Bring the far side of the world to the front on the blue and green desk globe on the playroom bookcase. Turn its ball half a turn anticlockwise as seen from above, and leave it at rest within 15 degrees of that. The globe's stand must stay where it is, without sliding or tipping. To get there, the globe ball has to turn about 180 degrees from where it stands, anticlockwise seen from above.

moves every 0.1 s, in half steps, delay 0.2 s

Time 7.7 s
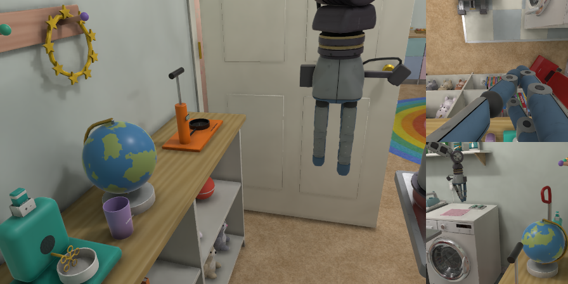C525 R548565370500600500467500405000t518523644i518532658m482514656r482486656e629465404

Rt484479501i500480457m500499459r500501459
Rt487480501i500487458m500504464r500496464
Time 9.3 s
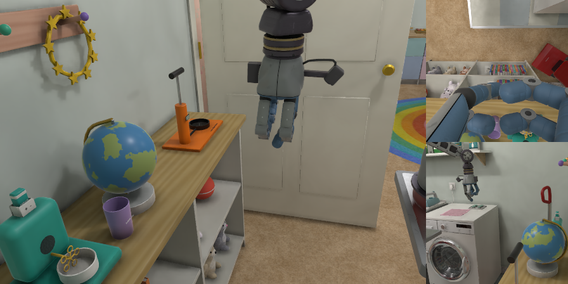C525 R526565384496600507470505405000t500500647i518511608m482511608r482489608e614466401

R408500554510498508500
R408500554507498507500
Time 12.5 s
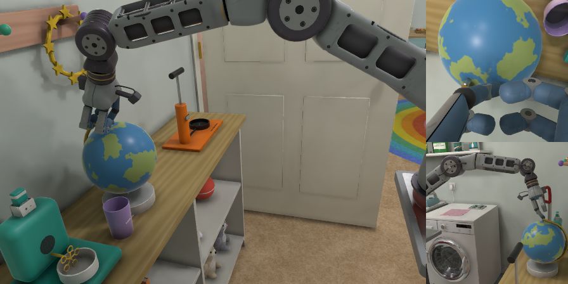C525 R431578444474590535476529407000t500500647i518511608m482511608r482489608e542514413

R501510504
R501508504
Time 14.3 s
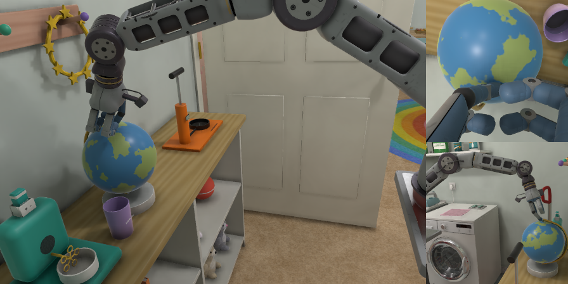C525 R435580445473590532476526407000t500501646i518511608m482511608r482489608e547507414

R523500516485498503500
R521502520483498504500t501499501
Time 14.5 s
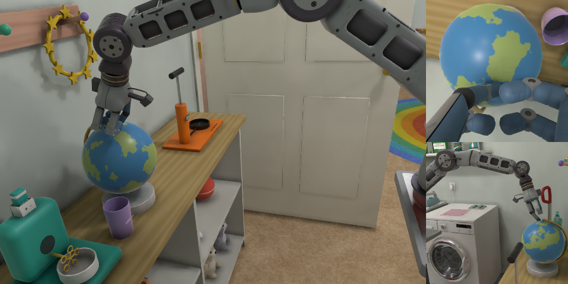C525 R438580445471591530476524406000t500500646i518511608m482511608r482489608e548505415

R519502521482500505500
R518502522482500505500
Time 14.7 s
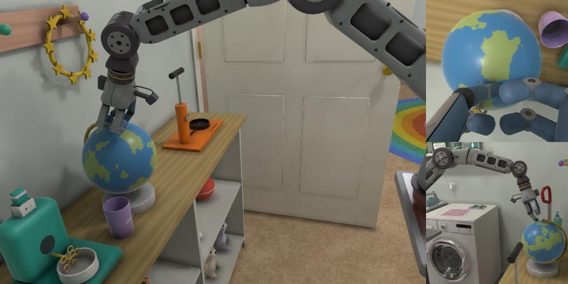C525 R440580447470592526476519405000t500500646i518511608m482511608r482489608e551503417

R515500526480500506500
R511500529479500505500
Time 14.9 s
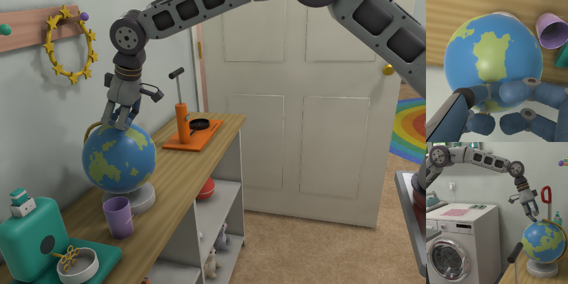C525 R442580449468593520476512404000t500500647i518511608m482511608r482489608e553501419

R506500530479500505500t500499501
R503502529479500505500
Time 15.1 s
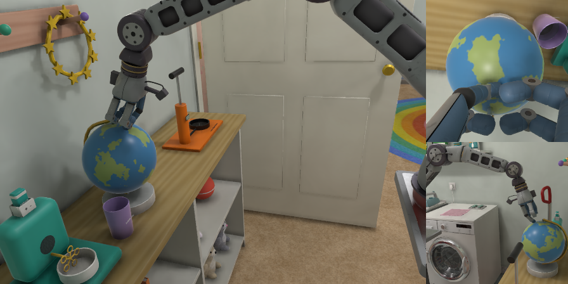C525 R444580451466593514475505403000t500500647i518511608m482511608r482489608e555499422

R501502529479500505500
R496502529481500504500
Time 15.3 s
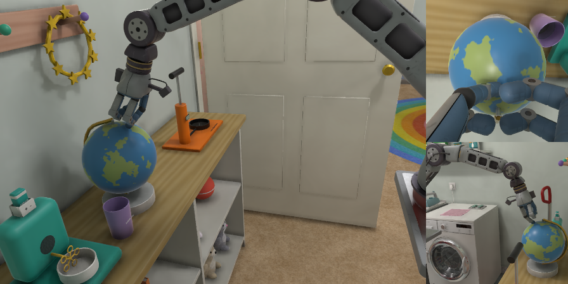C525 R444580454465593507475498403000t501500647i518511608m482511608r482489608e556499425

R492502527481500504500
R488502528483500504500t500499500
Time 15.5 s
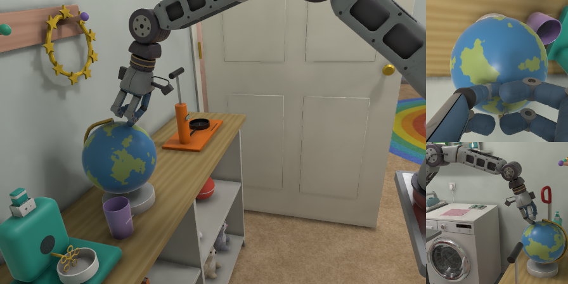C525 R445580457463593500475490404000t500500647i518511608m482511608r482489608e556500429

R486502525485498503500
R483502521487498502500
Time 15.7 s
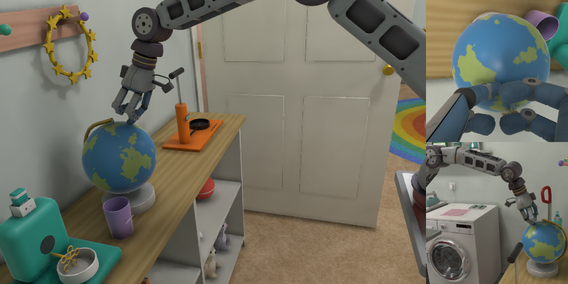C525 R444580459462592494475484404000t500500647i518511608m482511608r482489608e555502432

R481502518490500502500
R480502516491500501500
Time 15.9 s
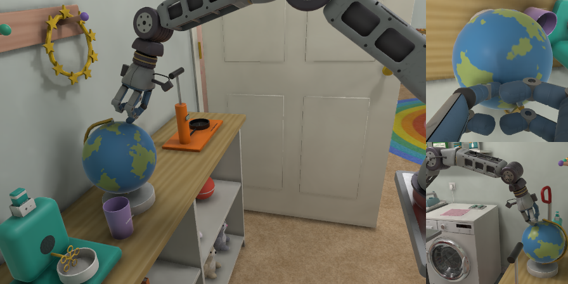C525 R442580462461591488476477406000t500499647i518511608m482511608r482489608e553506436

R481502511494500502500
R483502507496500501500t500501500
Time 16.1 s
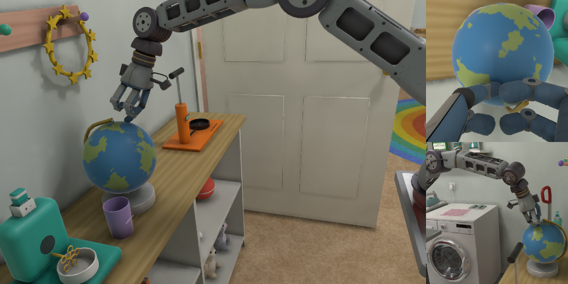C525 R441580464460591485476474406000t500499647i518511608m482511608r482489608e552508437

R488500504
R490502502
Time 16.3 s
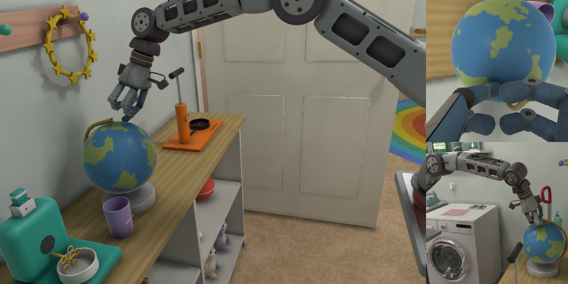C525 R439580465460590483476472407000t500499647i518511608m482511608r482489608e551511439

hold
hold
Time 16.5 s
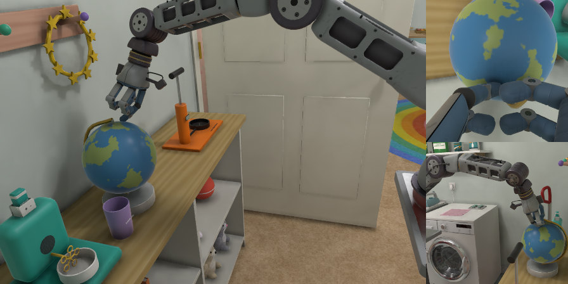C525 R438580466460590482476471407000t500500647i518511608m482511608r482489608e549513440

hold
hold
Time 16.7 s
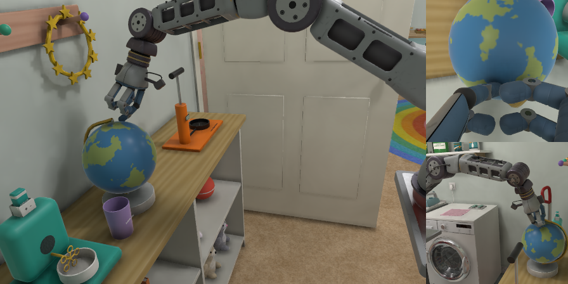C525 R437580466460590482476471407000t500500647i518511608m482511608r482489608e549514440

R500500500
hold
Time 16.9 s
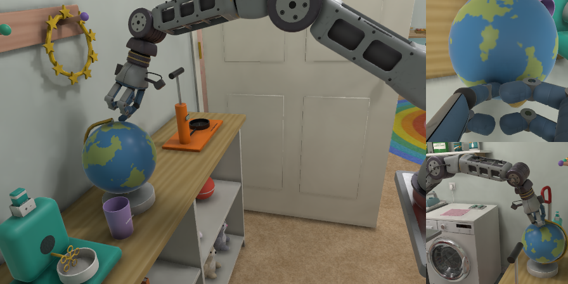C525 R437580466460590482476471407000t500500647i518511608m482511608r482489608e549514440

R500498500t501500499
R500494500
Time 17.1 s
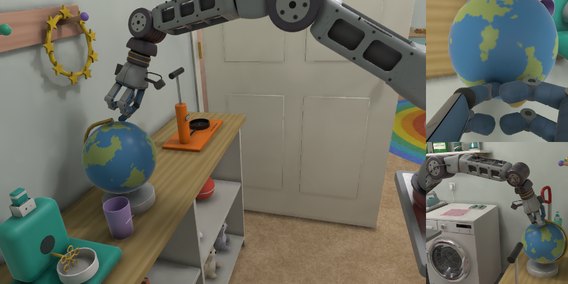C525 R437580466460590482476471407000t500500647i518511608m482511608r482489608e549514440

R499486503
R503476505t500500501
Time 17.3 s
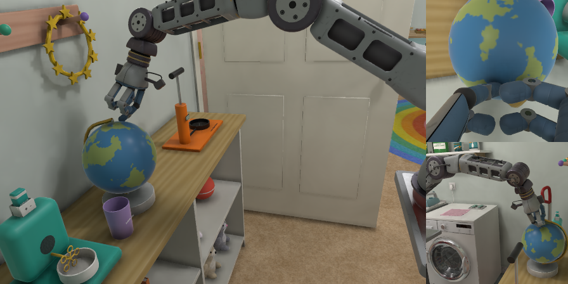C525 R437580466460590482476471407000t500500647i518511608m482511608r482489608e549514440

R510460508
R521446505
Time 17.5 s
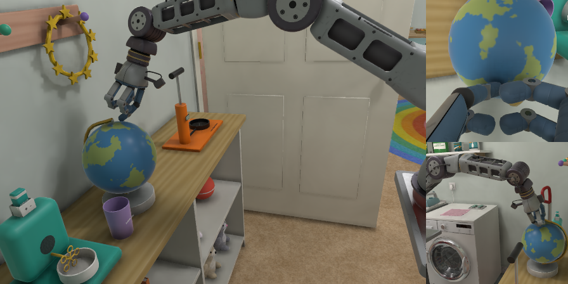C525 R437579466460590482476471407000t501500646i518511608m482511608r482489608e549514440

R540442501
R561446497
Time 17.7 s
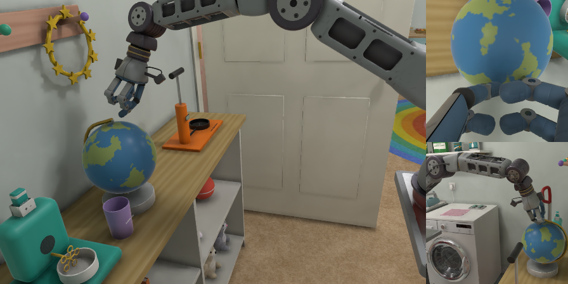C525 R438575467460590482476471407000t501500647i518511608m482511608r482489608e550512440

R576458491
R580472486
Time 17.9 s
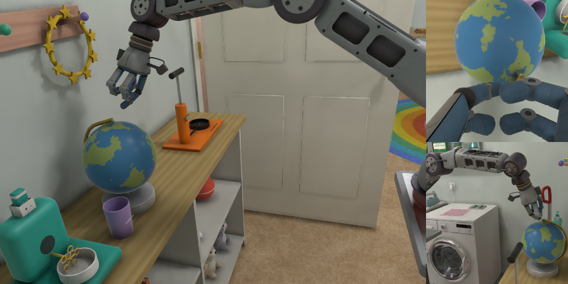C525 R443568467460590482476471407000t501500647i518511608m482511608r482489608e556504439

R570484485
R551490489
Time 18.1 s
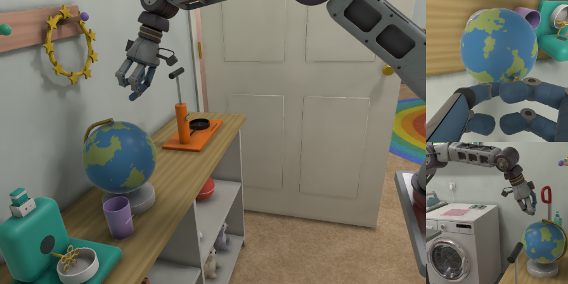C525 R451564466460590482476471407000t501500647i518511608m482511608r482489608e564495436

R527498493
hold
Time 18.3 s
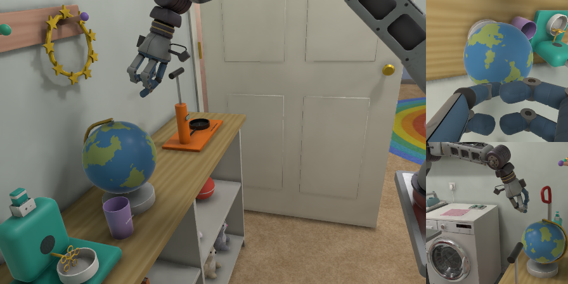C525 R456563465460590482476471407000t501500647i518511608m482511608r482489608e567492435

hold
hold
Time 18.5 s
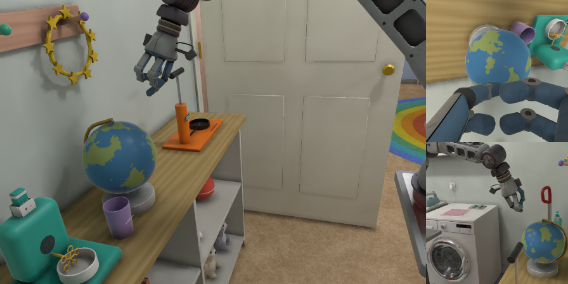C525 R460562464460590482476471407000t501500647i518511608m482511608r482489608e570490434

Rt500499500m500500501
Rt502489504i500503511m500504511r500496511
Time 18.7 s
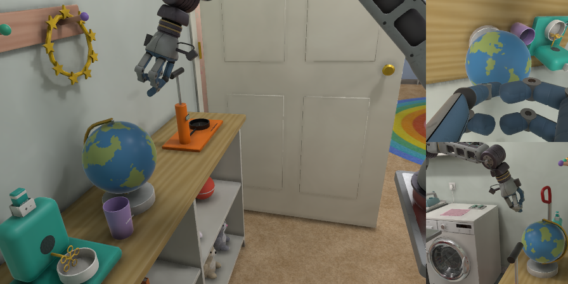C525 R460562464460590482476471407000t501500647i518511608m482511608r482489608e570490434

Rt506467507i500520531m500520531r500480531
Rt511447504i500546537m500546537r500454537
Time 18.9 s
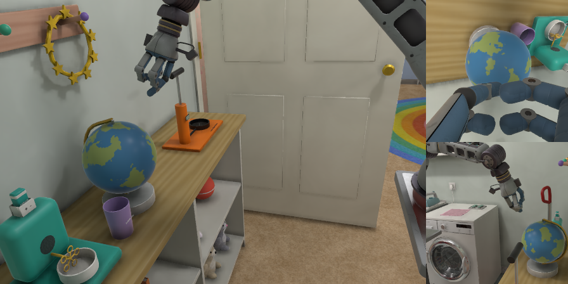C525 R460562464460590482476471407000t501500647i518511608m482511608r482489608e570490434

Rt512443497i500556525m500555525r500445525
Rt511459493i500539509m500539509r500461509
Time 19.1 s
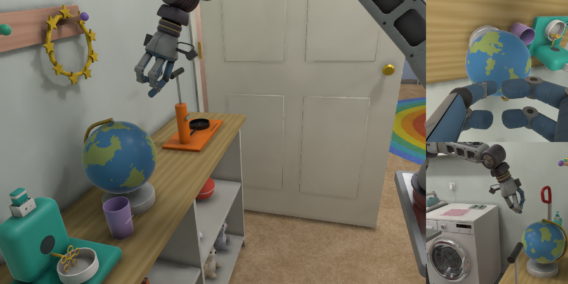C525 R460562464460590482476471407013t503487651i518516622m482516622r482484622e570490434

Rt507478494i500522499m500522499r500478499
hold
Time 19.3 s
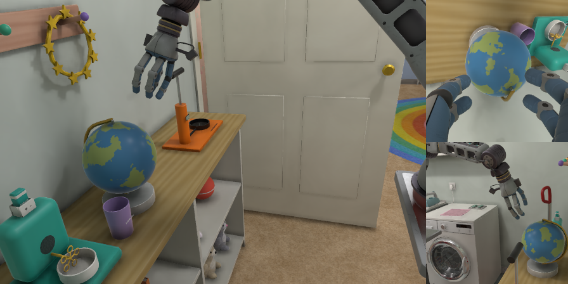C525 R460562464460590482476471407088t511448653i518552648m482552648r482448647e570490434

hold
Rt501499499
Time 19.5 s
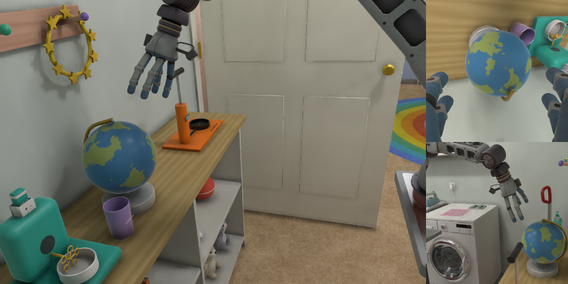C525 R460562464460590482476471407125t517429648i518570648m482570648r482430647e570490434

hold
hold
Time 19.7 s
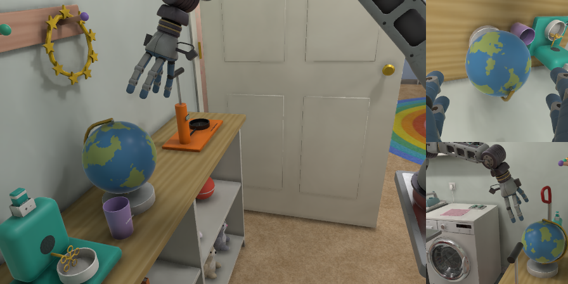C525 R460562464460590482476471407126t518427647i518574647m482574647r482427647e570490434

hold
hold
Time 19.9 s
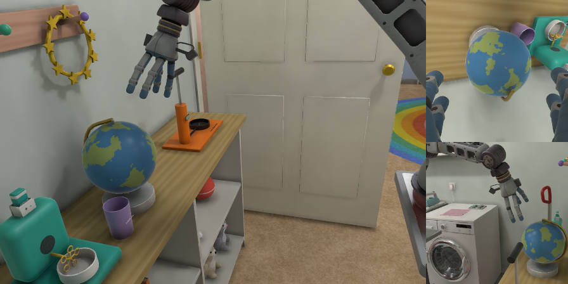C525 R460562464460590482476471407126t518426647i518574647m482574647r482427647e570490434

hold
hold
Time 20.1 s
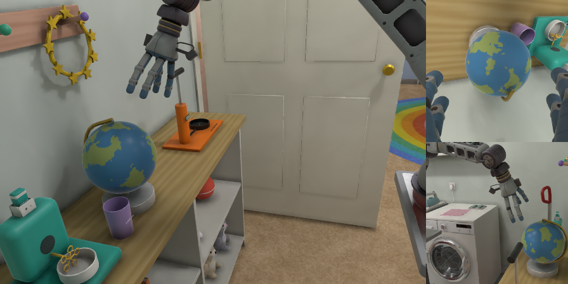C525 R460562464460590482476471407126t518426646i518574647m482574647r482427647e570490434

hold
hold
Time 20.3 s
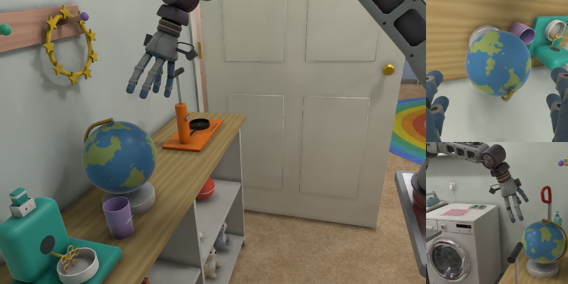C525 R460562464460590482476471407126t518426646i518574647m482574647r482427647e570490434

hold
hold
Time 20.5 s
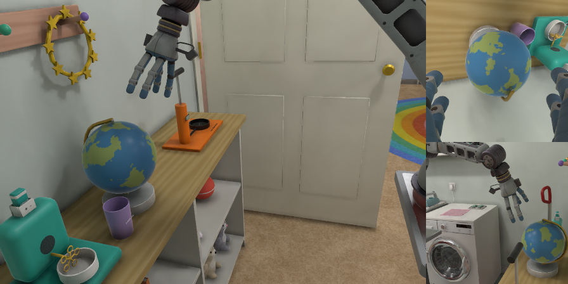C525 R460562464460590482476471407126t518426646i518574647m482574647r482427647e570490434

hold
hold
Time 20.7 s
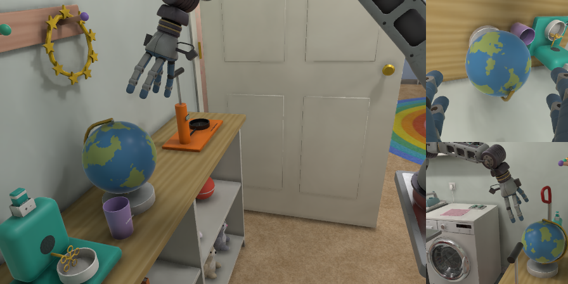C525 R460562464460590482476471407126t518426646i518574647m482574647r482427647e570490434

hold
hold
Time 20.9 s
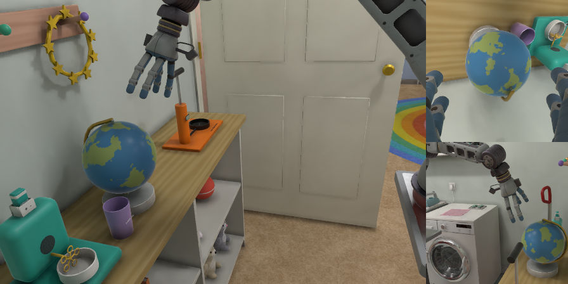C525 R460562464460590482476471407126t518426646i518574647m482574647r482427647e570490434

done
